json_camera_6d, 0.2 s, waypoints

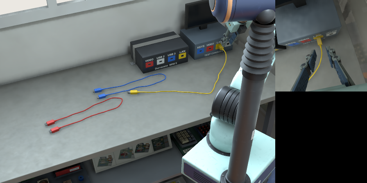R 446 -248 1915, -12 47 87, 93 -26 27, 34. Base. Camera 1112, -4 -79 -61
{"arm": {"position": [0.446, -0.248, 1.915], "rotation": [-0.349, -0.842, 0.411, 0.930, -0.256, 0.266], "gripper": 0.034}, "base": [0.000, 0.000, 0.000]}

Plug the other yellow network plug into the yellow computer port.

{"arm": {"position": [0.446, -0.247, 1.913], "rotation": [-0.350, -0.839, 0.417, 0.929, -0.254, 0.269], "gripper": 0.034}, "base": [0.000, 0.000, 0.000]}
